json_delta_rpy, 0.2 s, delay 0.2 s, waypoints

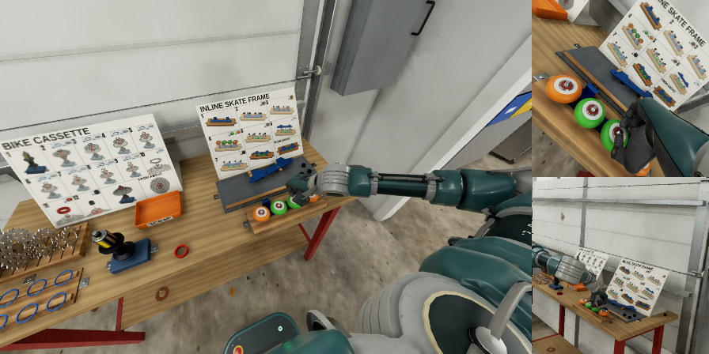R 426 -276 44, 0 0 -100, 99 17 0, 5, tips 17 33 106, 18 62 108, 6 43 75, -10 41 66, -22 39 60. Base. Head -23 48. Camera 125 -36 575, 62 -26 -74, -39 -92 0

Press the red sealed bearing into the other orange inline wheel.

{"arm": {"position": {"x": 0.7, "y": -25.4, "z": 14.3}, "thumb": {"thumb_x": 0.1, "thumb_y": -0.2, "thumb_z": 0.1}, "index": {"index_x": -0.1, "index_y": -0.7, "index_z": -1.4}, "middle": {"middle_x": 0.2, "middle_y": 0.1, "middle_z": -0.1}, "ring": {"ring_x": -0.1, "ring_y": -0.4, "ring_z": -0.4}, "little": {"little_x": 0.3, "little_y": -0.6, "little_z": 0.2}}, "base": {"forward": -0.2, "left": -0.5, "turn_left": 0.0}, "head": {"pan": 0.1, "tilt": 0.0}}
